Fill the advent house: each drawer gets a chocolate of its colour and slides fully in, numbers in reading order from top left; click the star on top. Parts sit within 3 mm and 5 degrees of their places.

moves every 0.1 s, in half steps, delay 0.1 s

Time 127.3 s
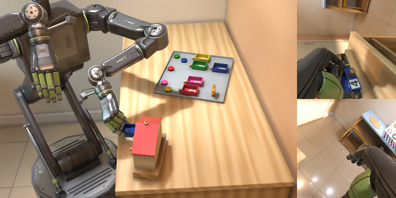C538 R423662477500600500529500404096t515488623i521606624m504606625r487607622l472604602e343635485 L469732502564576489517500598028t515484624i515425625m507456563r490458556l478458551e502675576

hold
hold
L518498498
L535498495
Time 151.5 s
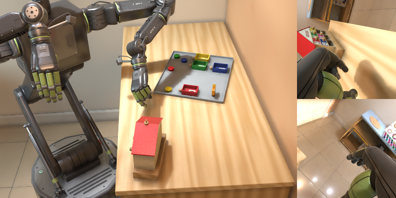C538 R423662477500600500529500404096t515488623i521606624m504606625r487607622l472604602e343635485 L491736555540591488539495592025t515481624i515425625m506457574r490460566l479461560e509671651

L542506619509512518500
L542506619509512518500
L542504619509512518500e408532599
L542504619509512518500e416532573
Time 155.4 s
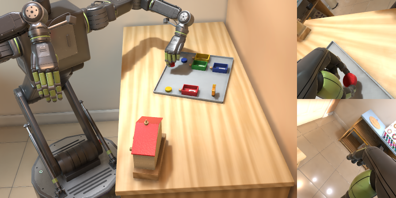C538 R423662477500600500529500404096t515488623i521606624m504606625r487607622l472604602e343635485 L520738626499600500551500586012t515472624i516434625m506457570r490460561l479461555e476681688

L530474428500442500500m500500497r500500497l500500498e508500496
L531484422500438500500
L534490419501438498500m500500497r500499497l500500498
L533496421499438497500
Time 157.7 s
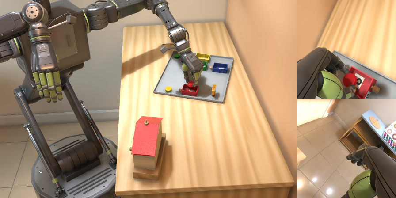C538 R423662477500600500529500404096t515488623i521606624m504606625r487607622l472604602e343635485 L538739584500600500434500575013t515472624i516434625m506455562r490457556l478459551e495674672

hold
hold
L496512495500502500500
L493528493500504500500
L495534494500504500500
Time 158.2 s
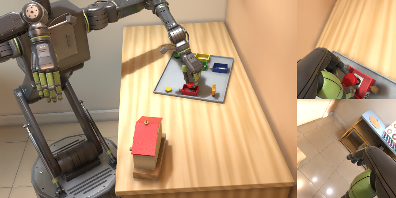C538 R423662477500600500529500404096t515488623i521606624m504606625r487607622l472604602e343635485 L537742583499600500435500576013t515472624i516434625m506455562r490457556l478459551e496674671

L495528497t501490498i501511498
L498516499t500497499i500504499
Lt500501500i500499500
L497498501t500503500i500497500
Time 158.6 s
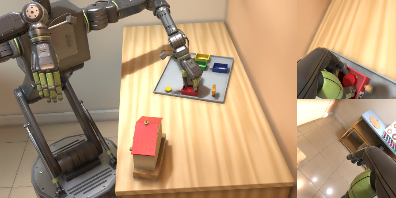C538 R423662477500600500529500404096t515488623i521606624m504606625r487607622l472604602e343635485 L537747582499600500436500577015t515474624i515433625m506455562r490457556l478459551e497674670

L497498501
hold
Lt500501500i500499500m500501502r500501501l500501501
Lt500501500m500501505r500501502
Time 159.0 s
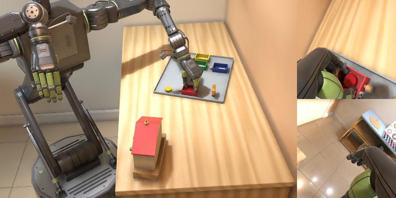C538 R423662477500600500529500404096t515488623i521606624m504606625r487607622l472604602e343635485 L537747583499600500436500577018t515476624i515431626m506455563r490457556l478459551e497674670

Li500499500l500501501
Lt500501500r500501502l500500502
hold
Lr500500502
Ll501500501
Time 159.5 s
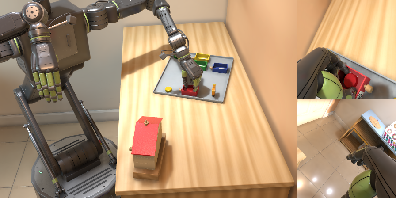C538 R423662477500600500529500404096t515488623i521606624m504606625r487607622l472604602e343635485 L537747583499600500436500577019t515477624i515430626m506456567r490458559l478459553e497674670

L497494501r500500501
L497474501501500498500
L494456501502504497500t500506500i500494500m500501502r500500502l500500502
L489462502503518485500t500512500i500489500m500501504r500500502l500501504
L483478503505534475500i500490500m500500505r500500503
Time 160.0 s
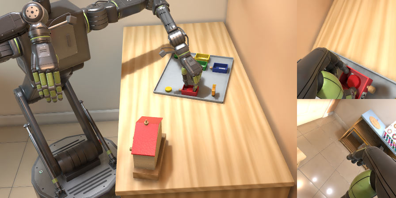C538 R423662477500600500529500404096t515488623i521606624m504606625r487607622l472604602e343635485 L537741583502600501438501579023t515480624i515426626m506456569r490458561l478460555e495674672

L481490504507544468500m500500504l501501503
L481494504508548464500m500500503r500500502e478506521
L479498505509548462500r500500502
L479500505508550464500l500500501
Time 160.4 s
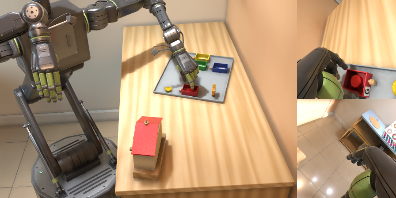C538 R423662477500600500529500404096t515488623i521606624m504606625r487607622l472604602e343635485 L534739583527596501468508594036t515488624i515418626m506457574r490459564l479461559e491675676

L478502507508550464500r500501501
L478500507508548464500
L481500506508548464500r500501501
L483502508505544467500
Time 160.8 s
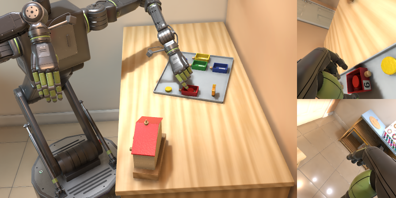C538 R423662477500600500529500404096t515488623i521606624m504606625r487607622l472604602e343635485 L531739585551586491506506600036t515489624i515418626m506457574r490459565l479461560e487672680

L487502505505534475500
L491500503504522483500
L496498499503512492500
hold
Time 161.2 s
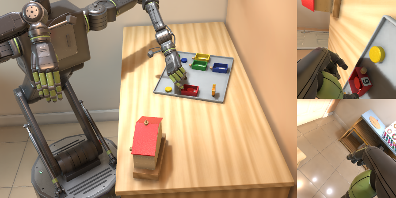C538 R423662477500600500529500404096t515488623i521606624m504606625r487607622l472604602e344635485 L529739585561577481529500596036t515489624i515418626m506457574r490460566l479461560e486670682

L498498499
hold
L498500499
L501514498500502500500
L505526496t500494501i500506500
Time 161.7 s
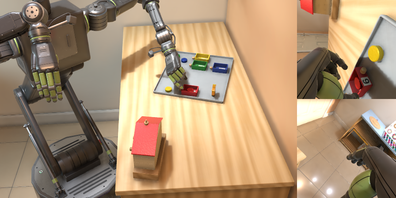C538 R423662477500600500529500404096t515488623i521606624m504606625r487607622l472604602e344635485 L529740585561577481530500595036t515489624i515418626m506457574r490460566l479461560e486670681

L503532495t500497501i500502500
L501530496t501490499i501509499m500500498r500500498l500500499
L498518499t500501500i500502500m500500501r499500500l501500500
Lt501493499i501509499m500500499r500500499l500500499
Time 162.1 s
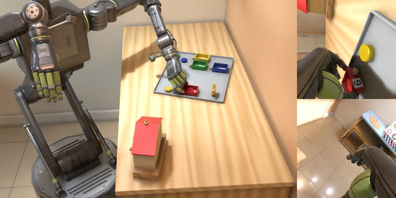C538 R423662477500600500529500404096t515488623i521606624m504606625r487607622l472604602e344635485 L530747584561577480531500595030t515485624i515422625m506457573r490460565l479461559e489672679

Lt501483497i501517497m500500497r500499498l500500498
Lt502476495i502523495r500500497l501500497
Lm500500497r500500497
Lt502476495i503524494m500500497r500500497l501499497
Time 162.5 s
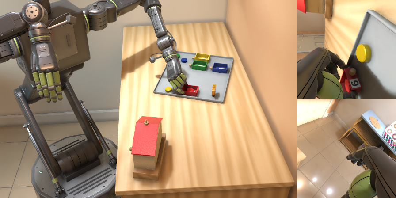C538 R423662477500600500529500404096t515488623i521606624m504606625r487607622l472604602e344635485 L530747585561577480531500595028t515483624i515424625m506457571r490460563l479461557e489672679

L498494499m500500497r500500497
L497480501m500500497r500500497l500500498e493498507
L495464497i503523495m500500497r500499497l500500498
L486458485
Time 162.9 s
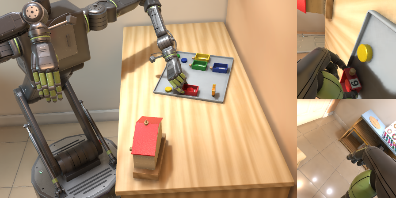C538 R423662477500600500529500404096t515488623i521606624m504606625r487607622l472604602e343635485 L530744585561577480531500595028t515483624i515424625m506457567r490460559l479460554e487672680

L474460475m500500497r500499498l500499498
L469466467
L467474460498498499500
L461486454m500498499r499499499l500499499
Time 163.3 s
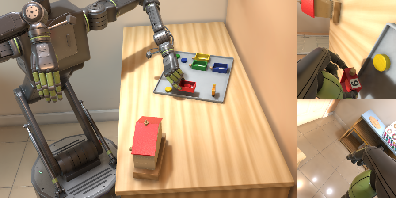C538 R423662477500600500529500404096t515488623i521606624m504606625r487607622l472604602e343635485 L525737579561577480531500595028t515483624i516424625m506457563r490459557l479459552e489673679

L459492450500498500500
L454494444500498500500
L449494436
L442494429498498499500
